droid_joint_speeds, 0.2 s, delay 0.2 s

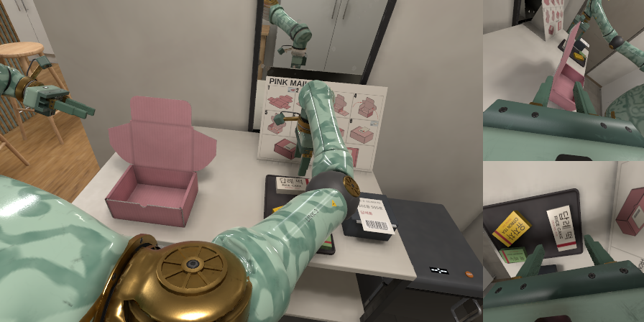R joints 82 39 -46 56 108 -132 -40, 631 -409 117, 0 1 -100, 100 9 0, 76. L joints 70 48 -39 83 150 -91 -13, 585 201 241, 8 -92 -39, -91 -22 34, 40. Torso joints 225. Base. Camera 14 -288 597, 78 7 -63, 13 -99 5

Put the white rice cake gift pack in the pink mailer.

[0.00, 0.00, 0.00, -0.01, 0.00, 0.00, 0.00, 0.31, -0.02, -0.03, 0.03, -0.04, 0.02, -0.01, -0.08, 0.64, 0.000, 0.000, 0.000, 0.00]
